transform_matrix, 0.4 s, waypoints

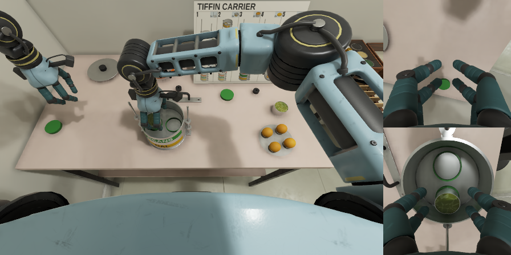R 394 118 115, 0 0 -100, -100 8 0, 66, tips 19 -41 131, 19 41 131, -19 41 131, -19 -41 131. L 443 400 160, 0 0 -100, -95 -32 0, 17, tips 18 17 131, 19 -17 131, -19 -17 131, -19 17 131. Base. Head 0 63. Camera 117 3 575, 45 0 -89, 0 -100 0
right matrix: -0.079 -0.997 0.001 0.394 -0.997 0.079 0.004 0.118 -0.004 -0.001 -1.000 0.115; gripper: 0.066; thumb: 0.019 -0.041 0.131; index: 0.019 0.041 0.131; middle: -0.019 0.041 0.131; ring: -0.019 -0.041 0.131
left matrix: 0.317 -0.949 0.002 0.443 -0.949 -0.317 -0.001 0.400 0.001 -0.001 -1.000 0.160; gripper: 0.017; thumb: 0.018 0.017 0.131; index: 0.019 -0.017 0.131; middle: -0.019 -0.017 0.131; ring: -0.019 0.017 0.131
base: 0.000 0.000 0.000
head: 0.000 1.098

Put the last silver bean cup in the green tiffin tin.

right matrix: 0.022 -1.000 0.002 0.401 -1.000 -0.022 0.004 0.084 -0.004 -0.002 -1.000 0.206; index: 0.019 0.042 0.131; middle: -0.019 0.042 0.131
left matrix: 0.313 -0.950 -0.005 0.443 -0.950 -0.313 -0.004 0.400 0.002 0.006 -1.000 0.161; gripper: 0.018; ring: -0.019 0.018 0.131
base: 0.001 0.000 0.000
head: -0.001 1.095
